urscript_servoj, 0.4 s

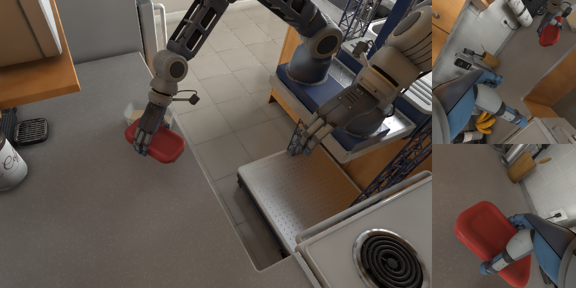R joints 14 48 29 85 -6 18 -28, 831 -27 95, 0 -1 -100, 83 55 0, 81, tips 13 -14 101, 17 95 100, 3 93 102, -10 93 100. L joints 21 -6 -8 117 26 40 -46, 574 279 332, 0 0 -100, -100 0 0, 81, tips 13 10 103, 18 -89 104, 3 -89 105, -11 -90 102. Torso joints 605. Camera 940 504 743, -32 -54 -78, -90 44 6
servoj([0.2399, 0.8455, 0.4997, 1.4858, -0.1090, 0.3101, -0.4917]) # right
rq_move(0) # right
set_thumb([0.013, -0.014, 0.101]) # right
set_index([0.017, 0.095, 0.100]) # right
set_middle([0.003, 0.093, 0.102]) # right
set_ring([-0.010, 0.093, 0.100]) # right
servoj([0.3691, -0.1133, -0.1464, 2.0355, 0.4591, 0.6945, -0.7970]) # left
rq_move(0) # left
set_thumb([0.013, 0.010, 0.103]) # left
set_index([0.018, -0.089, 0.104]) # left
set_middle([0.003, -0.089, 0.105]) # left
set_ring([-0.011, -0.090, 0.102]) # left
set_torso([0.605])

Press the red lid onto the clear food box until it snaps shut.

servoj([0.5895, 0.9299, 0.7740, 1.4705, -0.1519, 0.4987, -0.8577]) # right
set_thumb([0.011, -0.006, 0.103]) # right
set_index([0.017, 0.088, 0.103]) # right
set_middle([0.003, 0.091, 0.103]) # right
set_ring([-0.009, 0.089, 0.101]) # right
servoj([0.3691, -0.1135, -0.1460, 2.0359, 0.4582, 0.6937, -0.7963]) # left
